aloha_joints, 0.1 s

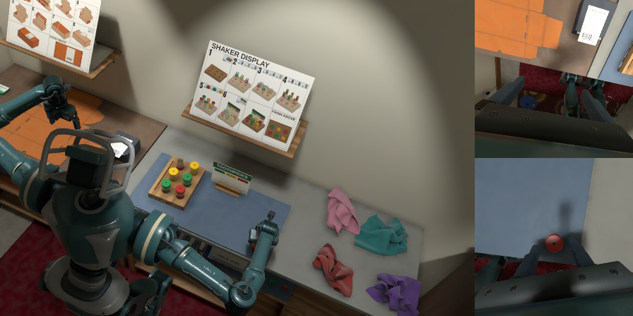R joints 111 105 -122 108 -94 66 -15, 345 -506 63, 25 9 -96, 32 -95 0, 58. L joints 114 79 -83 117 -71 115 -137, 332 361 302, 0 0 -100, 0 -100 0, 110. Torso joints 330. Base. Camera -507 -572 1566, 62 16 -77, 39 -91 12
[1.998, 1.380, -1.456, 2.043, -1.232, 2.001, -2.398, 1.00, 1.939, 1.824, -2.121, 1.883, -1.646, 1.160, -0.254, 0.53, 0.330, 0.000, 0.000, 0.000]

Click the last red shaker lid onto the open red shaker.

[1.998, 1.380, -1.456, 2.043, -1.232, 2.001, -2.398, 1.00, 1.929, 1.821, -2.134, 1.882, -1.652, 1.138, -0.251, 0.53, 0.329, 0.000, 0.000, 0.000]
